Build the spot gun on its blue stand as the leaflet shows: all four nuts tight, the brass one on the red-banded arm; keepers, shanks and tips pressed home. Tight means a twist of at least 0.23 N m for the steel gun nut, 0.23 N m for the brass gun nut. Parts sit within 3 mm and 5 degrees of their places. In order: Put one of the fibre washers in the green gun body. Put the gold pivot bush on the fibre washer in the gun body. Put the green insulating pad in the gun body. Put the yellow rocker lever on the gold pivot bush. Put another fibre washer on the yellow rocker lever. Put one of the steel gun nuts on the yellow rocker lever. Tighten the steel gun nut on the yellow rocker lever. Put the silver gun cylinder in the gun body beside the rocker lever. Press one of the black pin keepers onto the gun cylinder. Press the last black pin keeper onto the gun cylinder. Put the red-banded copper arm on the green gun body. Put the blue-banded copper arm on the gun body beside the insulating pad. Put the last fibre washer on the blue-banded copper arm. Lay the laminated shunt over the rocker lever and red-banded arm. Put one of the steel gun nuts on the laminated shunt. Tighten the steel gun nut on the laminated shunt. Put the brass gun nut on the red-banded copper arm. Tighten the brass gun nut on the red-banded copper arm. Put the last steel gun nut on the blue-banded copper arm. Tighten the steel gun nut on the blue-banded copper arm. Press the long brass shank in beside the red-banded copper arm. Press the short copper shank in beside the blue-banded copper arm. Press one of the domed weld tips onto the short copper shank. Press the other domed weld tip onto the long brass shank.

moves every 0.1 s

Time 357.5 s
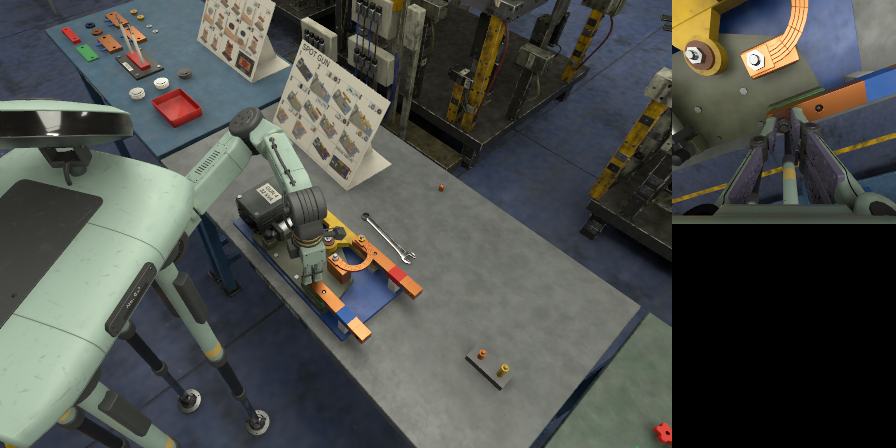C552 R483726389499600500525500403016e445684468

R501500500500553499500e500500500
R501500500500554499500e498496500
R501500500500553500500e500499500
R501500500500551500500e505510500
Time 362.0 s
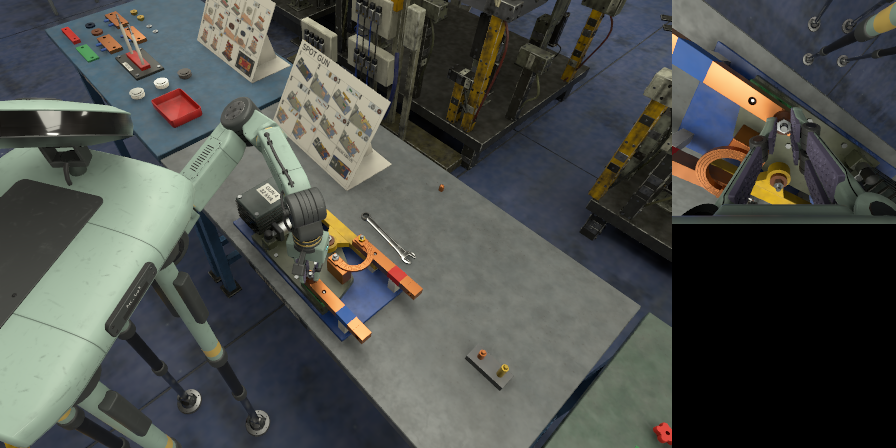C552 R483726389500600501404499528017e441676468

R500500501500543500500
R500500501499551500500
R500500501499553500500e503510501
R500500501500554500500e499501501
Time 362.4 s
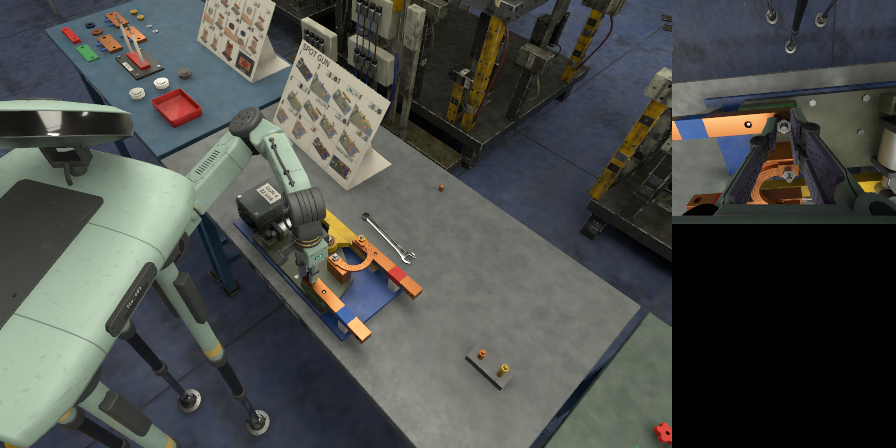C552 R483726389500600500449500586016e445684468

R500500501500553499500e498499501
R500500501500555499500e500502501
R500500501500555500500e499499501
R501500501500554500500e498496500
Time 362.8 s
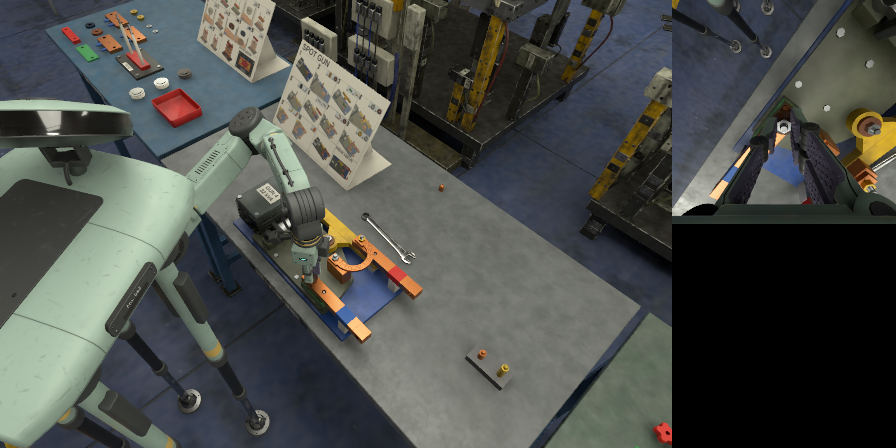C552 R482727389500600500528500596016e444684469

R501500501500553500500e499499500
R501500501500554500500e500501500
R501500501500554500500e501503500
R501500501500553500500e498497501
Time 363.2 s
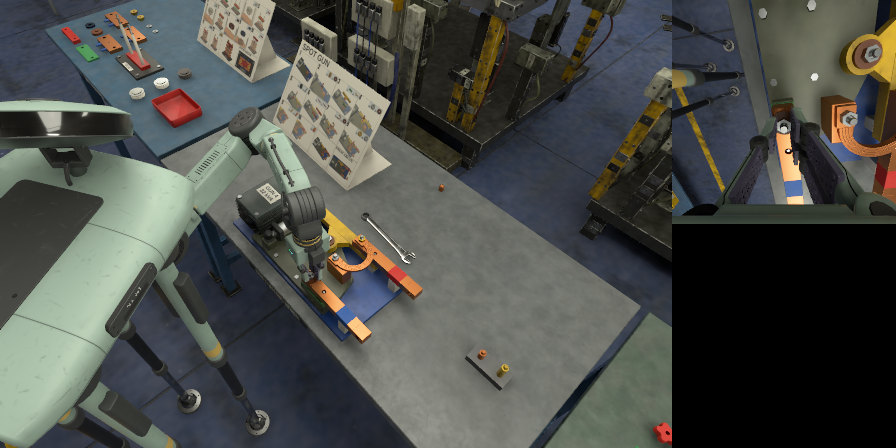C552 R483727389500600500589500546016e444684469

R501500501500553500500e500502501
R501500501500554500500e500500500
R501500501500554500500e502504500
R501500501500553500500e500499500
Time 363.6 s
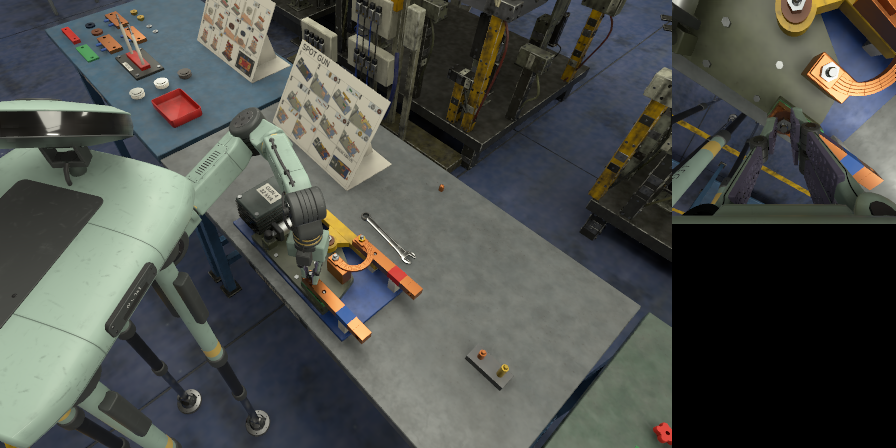C552 R483727389500600500595500468016e445685469

R502500500500555500500e500499500
R501500500500554499500e499497499
R501500500500551499500e501503500
R501500500500541500500e499497500
